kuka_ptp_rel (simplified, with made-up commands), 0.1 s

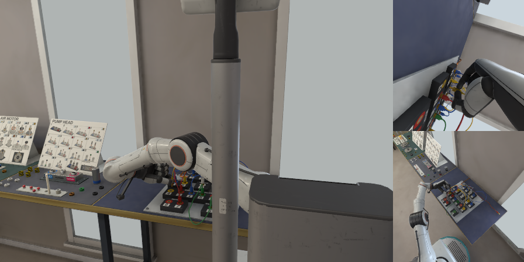R joints -67 64 53 142 -103 -110, 554 503 929, 35 -86 -37, 91 40 -6, 0, tips 24 51 155, 26 77 157, 10 64 89, -14 61 79, -31 60 72. Torso joints 500. Base. Camera -566 71 1477, 93 26 -26, 27 -96 -2

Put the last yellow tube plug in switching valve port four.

PTP_REL {A1 -0.08, A2 0.67, A3 -0.91, A4 0.33, A5 -0.31, A6 -0.44}
